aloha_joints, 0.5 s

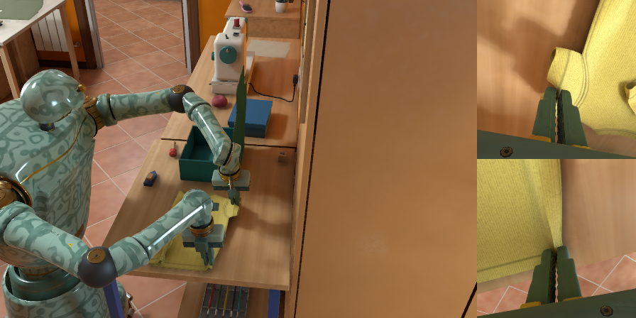R joints 97 19 -82 82 -141 109 -68, 615 -71 30, 11 1 -99, 99 9 11, 5. L joints 119 20 -109 75 126 -102 0, 641 158 69, 7 19 -98, -99 -7 -8, 5. Torso joints 160. Base. Camera 893 -945 1026, -17 80 -58, 98 21 0
[2.074, 0.349, -1.902, 1.308, 2.198, -1.786, -0.006, 0.04, 1.701, 0.324, -1.424, 1.424, -2.462, 1.909, -1.195, 0.04, 0.160, 0.000, 0.000, 0.000]

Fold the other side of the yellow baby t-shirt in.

[2.197, 0.456, -1.929, 1.678, 2.125, -1.749, 0.232, 0.00, 1.689, 0.408, -1.426, 1.657, -2.575, 1.874, -1.032, 0.05, 0.160, 0.000, 0.000, 0.000]
